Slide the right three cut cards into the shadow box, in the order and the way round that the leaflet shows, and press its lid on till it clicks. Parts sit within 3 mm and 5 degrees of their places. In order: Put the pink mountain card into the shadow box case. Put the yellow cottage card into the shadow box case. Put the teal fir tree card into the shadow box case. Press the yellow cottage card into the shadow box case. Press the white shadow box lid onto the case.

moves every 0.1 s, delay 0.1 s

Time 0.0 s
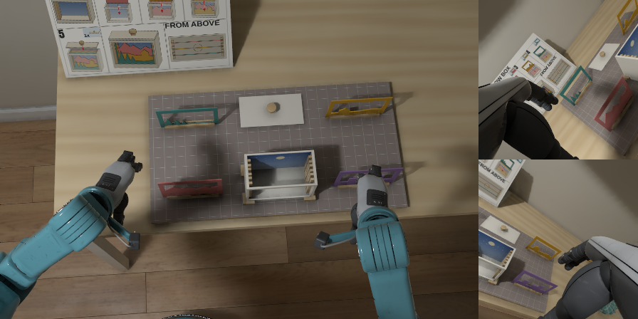C572 R557773315500600500523500597096t515488623i521606624m504606625e571775243 L449786324500600500477500403096t515512623i521394624m504394625e394787282

hold
B500497502
B502489506
B504479511
B506469517
B508459522
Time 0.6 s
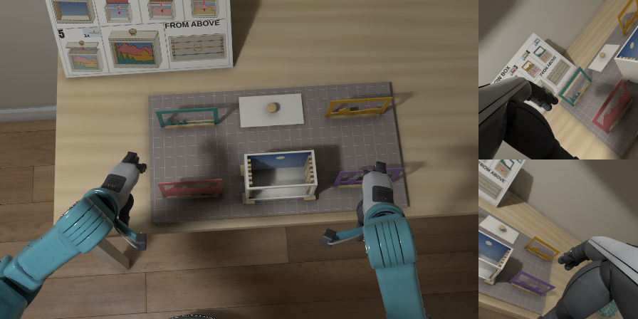C572 R561773317500600500520500598096t515488623i521606624m504606625e575775244 L453786324500600500480500402096t515512623i521394624m504394625e398787280

B509451526
B510446530
B512441533
B513438535
B513436535
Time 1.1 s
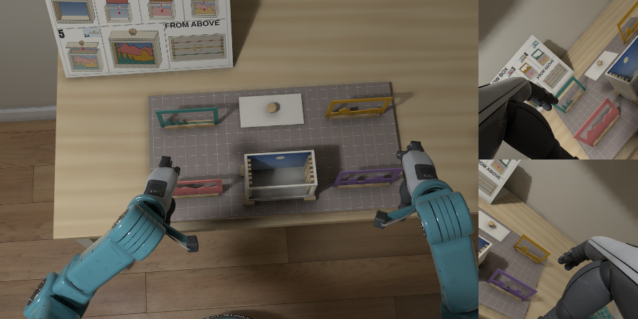C572 R582773329500600500508500600096t515488623i521606624m504606625e606775259 L474786322500600500492500400096t515512623i521394624m504394625e426787271

B513436535
B513439534
B512443532
B510448529
B508454525
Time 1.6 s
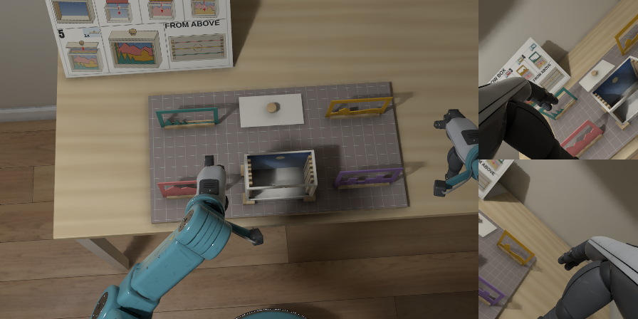C572 R600773342500600500496500600096t515488623i521606624m504606625e630775274 L494786323500600500504500400096t515512623i521394624m504394625e449787267

B507462521
B506472516
B504482510
B501492504
hold
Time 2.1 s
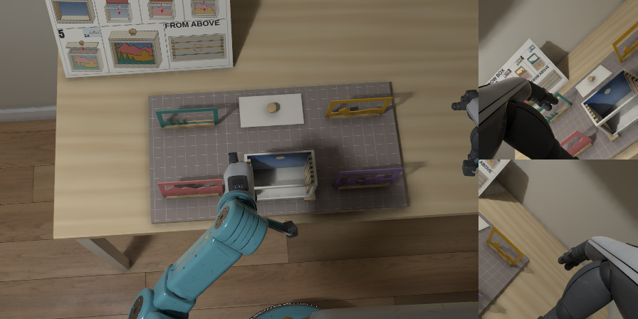C572 R610773351500600500490500599096t515488623i521606624m504606625e645775286 L504786324500600500510500401096t515512623i521394624m504394625e465787266

hold
hold
hold
hold
hold
